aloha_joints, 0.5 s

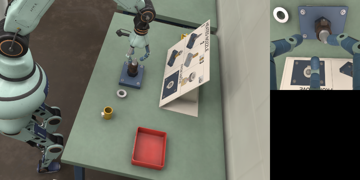R joints 4 20 99 0 54 -41, 480 -38 164, -1 -1 -100, 80 60 -2, 47, tips 0 -32 146, 27 16 146, -26 15 146. Torso joints 282. Base. Camera 140 -859 1018, 27 57 -78, 96 -24 15
[0.074, 0.356, 1.724, -0.001, 0.944, -0.712, 0.33, 0.000, -0.032, 0.146, 0.027, 0.016, 0.146, -0.026, 0.015, 0.146, 0.282, 0.000, 0.000, 0.000]

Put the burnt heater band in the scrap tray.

[0.039, 0.474, 1.736, 0.002, 0.811, -0.678, 0.27, 0.000, -0.027, 0.147, 0.023, 0.013, 0.147, -0.022, 0.013, 0.147, 0.282, 0.000, 0.000, 0.000]
